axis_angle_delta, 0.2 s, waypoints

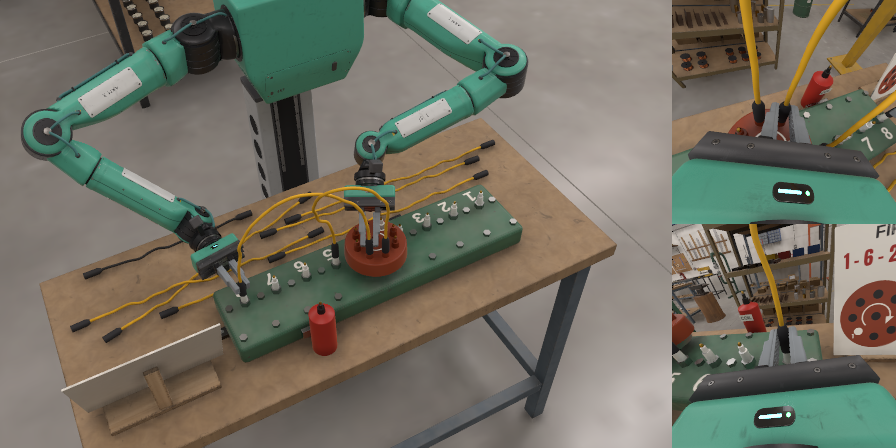R 559 -373 123, 98 17 -10, 17 -98 1, 15. L 625 -89 178, 75 -42 -51, -49 -87 -1, 16. Base. Camera 1542 -561 1320, -63 27 -72, 44 89 -5

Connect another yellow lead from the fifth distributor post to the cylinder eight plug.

right position: 0.2 0.0 0.1; rotation: -0.36 -0.84 0.41 0.4; gripper: 0.0
left position: 0.0 0.0 0.1; rotation: 0.14 0.91 -0.40 0.3; gripper: 0.0
base: 0.0 0.0 0.0
